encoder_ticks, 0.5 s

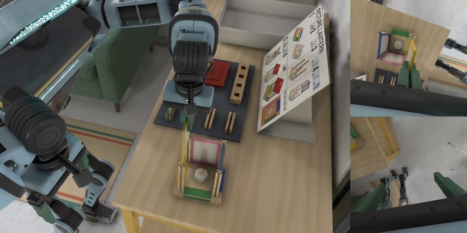R joints 149 60 -89 125 -61 103 -111, 365 -257 292, 0 0 -100, 0 -100 0, 110. L joints 130 19 -84 90 102 -96 -7, 507 40 239, 1 -7 -100, -98 -18 0, 3. Torso joints 386. Base. Camera 695 -487 904, -26 61 -75, 92 39 0
3749,2726,1032,3472,1355,3217,785,110,3532,2267,1094,3071,3208,959,1968,3,386,0,0,2048

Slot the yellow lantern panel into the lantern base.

3745,2728,1029,3474,1353,3215,784,110,3526,2265,1075,3073,3202,968,1968,0,388,0,0,2048
